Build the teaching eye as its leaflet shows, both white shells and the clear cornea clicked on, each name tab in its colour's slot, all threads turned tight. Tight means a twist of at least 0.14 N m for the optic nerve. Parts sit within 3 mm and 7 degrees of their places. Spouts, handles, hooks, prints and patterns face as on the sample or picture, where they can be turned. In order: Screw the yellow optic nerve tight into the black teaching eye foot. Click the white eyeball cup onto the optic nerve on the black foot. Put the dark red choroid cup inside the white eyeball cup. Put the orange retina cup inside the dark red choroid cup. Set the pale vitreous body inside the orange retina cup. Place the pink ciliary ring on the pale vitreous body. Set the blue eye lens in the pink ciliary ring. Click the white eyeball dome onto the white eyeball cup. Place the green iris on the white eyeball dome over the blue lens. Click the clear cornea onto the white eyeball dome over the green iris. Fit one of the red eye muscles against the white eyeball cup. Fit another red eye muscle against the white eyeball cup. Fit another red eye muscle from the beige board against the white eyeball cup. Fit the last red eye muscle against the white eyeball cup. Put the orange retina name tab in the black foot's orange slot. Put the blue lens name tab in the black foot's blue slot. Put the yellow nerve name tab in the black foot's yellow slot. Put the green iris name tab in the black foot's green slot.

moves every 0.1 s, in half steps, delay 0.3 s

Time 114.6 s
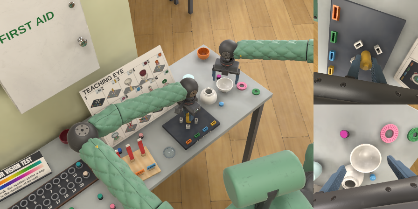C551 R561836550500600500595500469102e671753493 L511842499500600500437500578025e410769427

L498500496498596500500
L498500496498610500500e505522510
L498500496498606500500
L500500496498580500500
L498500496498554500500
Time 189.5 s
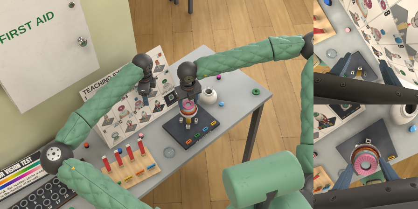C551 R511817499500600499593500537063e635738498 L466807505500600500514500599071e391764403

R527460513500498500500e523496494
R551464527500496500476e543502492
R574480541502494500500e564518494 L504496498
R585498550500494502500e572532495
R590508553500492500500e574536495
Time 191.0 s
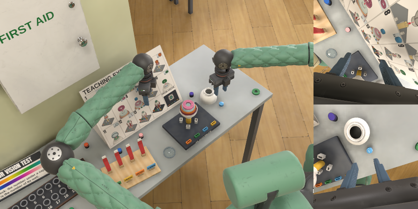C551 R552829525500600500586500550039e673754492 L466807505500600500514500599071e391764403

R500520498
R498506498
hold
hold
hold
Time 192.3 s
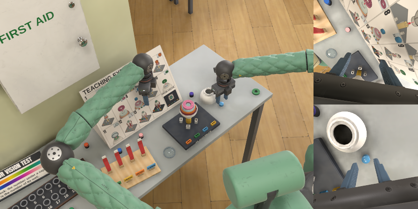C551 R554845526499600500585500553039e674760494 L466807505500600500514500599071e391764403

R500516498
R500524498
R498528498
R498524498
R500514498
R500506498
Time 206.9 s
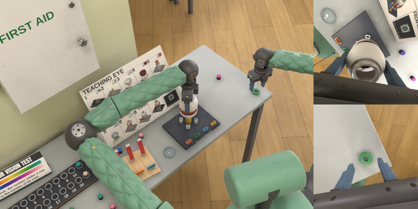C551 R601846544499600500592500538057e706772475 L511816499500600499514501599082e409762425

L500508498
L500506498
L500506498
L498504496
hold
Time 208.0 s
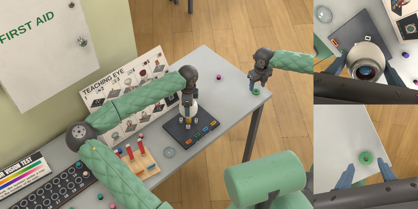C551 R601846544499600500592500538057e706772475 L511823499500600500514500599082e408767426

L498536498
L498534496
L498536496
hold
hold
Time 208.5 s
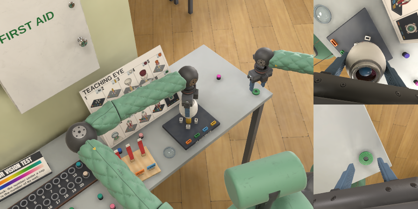C551 R601846544499600500592500538057e706772475 L511824499500600500514500599082e408767426

hold
L500520498
L500506498
L498498496
L500494496
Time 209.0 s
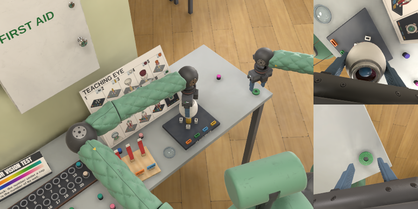C551 R601846544499600500592500538057e706772475 L511824499500600500514500599082e409767426

L500492496
hold
hold
hold
L500496496500500500500
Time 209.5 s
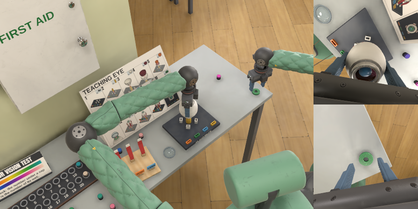C551 R601846544499600500592500538057e706772475 L511824499500600500514500599082e408767426

hold
hold
hold
L500498498500500500500
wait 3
R498498498 L500496496500500500514
R498506498
R500516498500500498500
R502526496 L498498498
R500530496 L498498498
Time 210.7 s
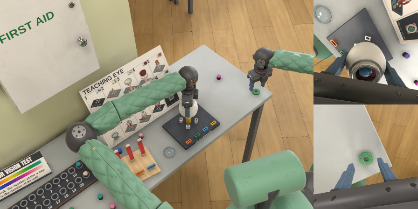C551 R601846544499600500592500538057e706772475 L511824499500600500514500599082e408767426

R500524498500502500500
R498514498500502500477
L498482496
L498464496
R500496498 L492444497
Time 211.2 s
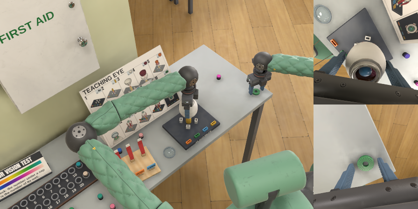C551 R601853544500600500593500537057e705774476 L511824499500600500514500599096e408767426

L482434498e501472492
L459448496e488482481
R500496498500500500493 L441474492
R498496498500500500504 L428510481
R498494498 L424536467500498500478
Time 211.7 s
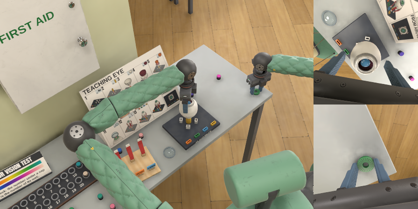C551 R601854544500600500593500537039e705774476 L508812499500600500514500599096e408762424

R500488496 L440552446e451534453
R497476494 L459558428e455532452
R479458486 L476556416e459534456
R456446478 L483556411e464534457
R433442468e455464531 L487556411e466534459
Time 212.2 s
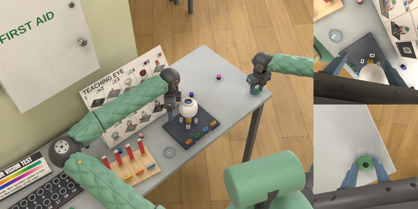C551 R601853544500600500593500537039e705774476 L491819490500600500513500599077e396766411

R418444460e445460536 L491560408e468536461
R411444454e441460538 L494558418e475534466
R411446454e437464538 L495552432
R413446456e435462537 L498540456
R413448456e431462535 L498526478
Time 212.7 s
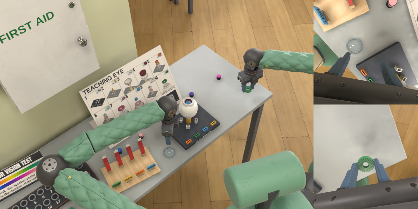C551 R585839536500600500593500537039e699767480 L488836467500600500513500599074e385774397

R411446454e425462536 L499512490
R411446454e425462534
R411444454e419460532
R413446454e420460528
R413448454e418464526
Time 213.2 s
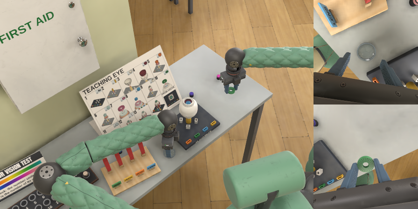C551 R562825525500600500593500537039e684756487 L488844459500600500513500599074e382779392

R413446456e416462522
R413448456e413460519
R409446455
R409452453
R411458454e407472515
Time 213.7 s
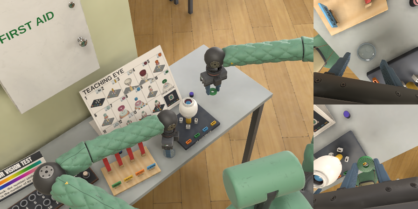C551 R538812513500600500593500537039e664744493 L487844459500600500513500599074e382779392

R419478458e411478513
R434498464e427492513
R460514478e449506515
R485520491e473514513
R500514498
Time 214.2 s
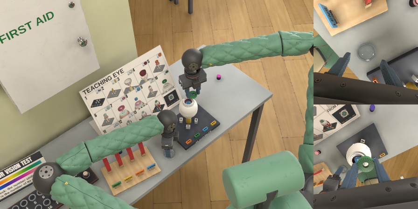C551 R515803501501600500593499537039e642733495 L487844459500600500513500599074e382779392

hold
hold
hold
hold
hold
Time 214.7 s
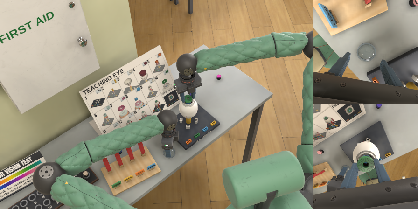C551 R511806499500600500593500537039e636734496 L487844459500600500513500599074e382779392

R504498500 L504498500
R506498499 L506498501
R506498499
L502498500
hold
R502498498
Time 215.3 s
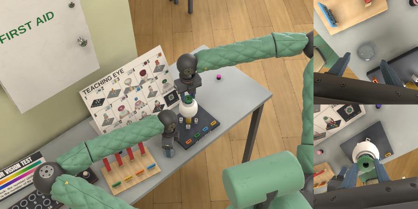C551 R511806499500600500593500537039e637734496 L488844459500600500513500599074e382779393

hold
R502504498
R502508498498500500500
R502510498
R502508498
R502508498
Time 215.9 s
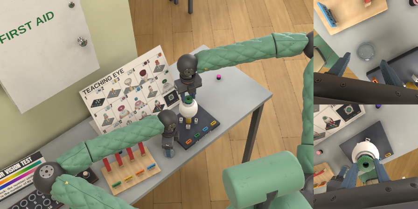C551 R512807499500600500593500537039e637734496 L488844459500600500513500599074e382779393

R502504498
R502500498
R502500498
hold
hold
R502498498
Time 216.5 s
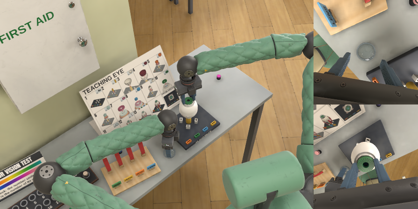C551 R512810499500600499593500537039e637736497 L488844459500600500513500599074e382779393

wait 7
R502498498500500500512 L498508498
L496522500
L496536500500502500500
L500542498
L502534498
R502494500 L504520498500500500460
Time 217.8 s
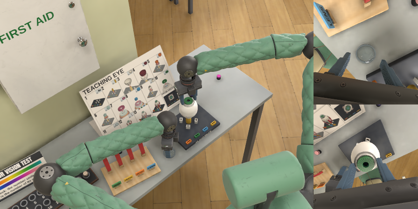C551 R512810499500600499593500537051e637736497 L487847459500600500513500599074e382781392

R504486500 L502508500500500500460
R508476501 L502500500500500500460
R526470516 L502498500502500500490
R546468534 L502498498502500500490
R565472552500500500500e550512493 L502498498500500500490
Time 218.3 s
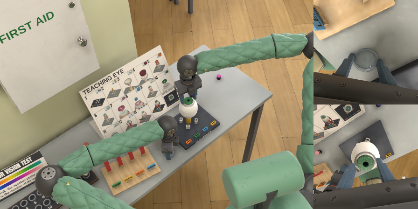C551 R512808499500600499593500537051e637735497 L487855459500600500514500599055e381785393

R578478561e559514490
R580480562e560522492
R580482562e558524492 L502496500
R581482564e554524493 L502488500
R581482564e551524491 L502474500
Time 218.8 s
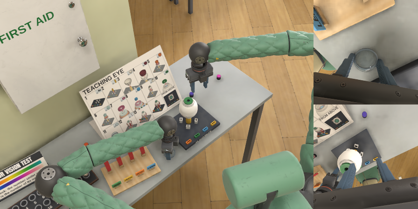C551 R526802511500600499593500537051e649736494 L487854459500600500514500599055e381785393

R579484563e545524492 L502448500e504474502
R583482566e543524490 L502422502e506462501
R581482564502500500500e539522490 L507402509500504500500e511454509
R576484561e531520493 L514398517500512500500e516456517
R572490557e526520495 L519394528500518500500e523454528
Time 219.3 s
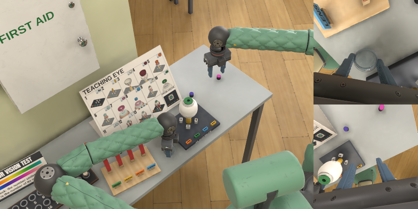C551 R548798530500600499593500538051e667742491 L487847460500600500514500599055e381782392

R563498550e520520498 L524398538500524500500e530458539
R541506532 L533408549500528500500e539464552
R519510514 L538418559500526500500e546468560
R506506503 L543428568500526500500e553476569
L548438576500528500500e560480575
